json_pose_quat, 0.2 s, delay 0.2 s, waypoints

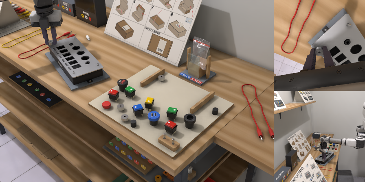R 657 268 69, -1 0 -100, 65 -76 -1, 20. Base. Camera -36 -823 736, 59 54 -60, 66 -75 -4
{"arm": {"position": [0.657, 0.268, 0.069], "rotation": [0.002, -0.939, -0.344, 0.002], "gripper": 0.020}, "base": [0.000, 0.000, 0.000]}

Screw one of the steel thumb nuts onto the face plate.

{"arm": {"position": [0.658, 0.268, 0.067], "rotation": [0.003, -1.000, -0.007, 0.005], "gripper": 0.000}, "base": [0.000, 0.000, 0.001]}
